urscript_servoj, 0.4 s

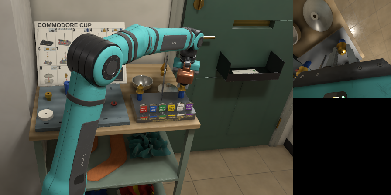R joints 34 13 92 0 74 151, 659 -405 883, 0 0 -100, -10 -100 0, 25. Camera -502 -244 1590, 82 0 -57, 5 -100 8
servoj([0.5957, 0.2235, 1.6111, -0.0002, 1.2966, 2.6427])
rq_move(196)

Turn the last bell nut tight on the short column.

servoj([0.5967, 0.2233, 1.6117, 0.0051, 1.3018, 2.1213])
rq_move(162)
